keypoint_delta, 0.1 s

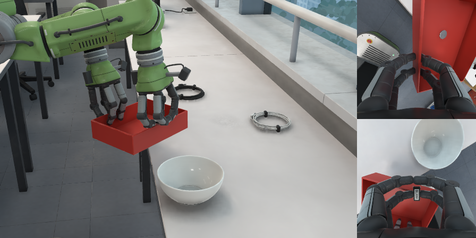R -35 425 891, 16 98 -6, -37 0 -93, 0, tips 18 -12 126, 18 2 124, -18 14 130, -18 -13 130. L -169 457 999, 23 95 -21, 73 -31 -61, 0, tips 18 6 146, 18 -8 145, -18 -8 145, -18 6 146. Camera 565, 0 42 91, 100 -1 0

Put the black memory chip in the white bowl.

R529510461525495506514495479t500493503i500510505m500498499r500502499 L500500500500499500500499500t500474484i500535477m500535477r500464473
